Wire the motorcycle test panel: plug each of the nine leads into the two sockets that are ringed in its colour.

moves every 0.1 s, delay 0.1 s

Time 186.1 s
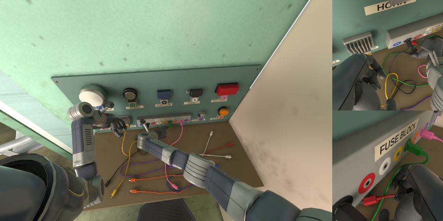C550 R486683358481585548591498541024t516520606i516574607m507544574r490540566l478539560e530615278 L444643330552574459503450414024t516481606i517425608m506457574r490459566l478461560e431630263

hold
hold
hold
R502499499i500500499
hold
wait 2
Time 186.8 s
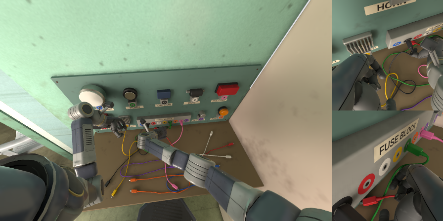C550 R487683358481585548591498541024t516520606i516574608m507544574r490540566l478539560e530615278 L444643330552574459503450414024t516481606i517425608m506457574r490459566l478461560e431630263

hold
R505501499500502500500t501504500i501495500
R509503499500504499500
R514505500500505499500i501495500
R516507500500506500500i500495500
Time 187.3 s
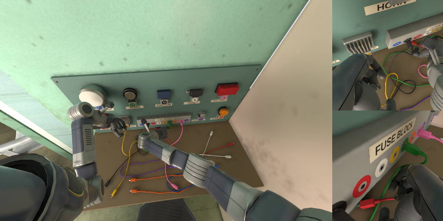C550 R489684358483586549593497537019t517523606i517570607m507544574r490540566l478539560e529615278 L444643330552574459503450414024t516481606i517425608m506457574r490459566l478461560e431630263

R514510500500505500500t500503500i500495500
R507511499i500495500
R503509499500501500500t500503500i500495500
R501506498t501503500i501495500
R501502498t501504500i501495500
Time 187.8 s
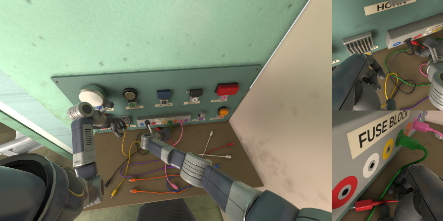C550 R494690359486586550595497531012t517527606i518563608m507544574r490540566l478539560e527613278 L444643330552574459503450414024t516481606i517425608m506457574r490459566l478461560e431630263

Ri501495500
Rt499504500i500495500
Rt499504500i500495500
Rt499504500i500495500
Rt499504500i500495500
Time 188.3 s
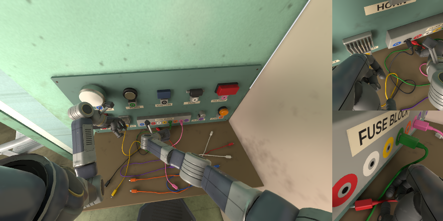C550 R493690359486586550595497531002t518532606i519555608m507544574r490540566l478539560e526613278 L444643330553574459503450414024t516481606i517425608m506457574r490459566l478461560e431630263

Rt500504500i501495499
Rt500504500i501495499
Rt500504500i501495499
Rt499504500
Rt499501499i500499499
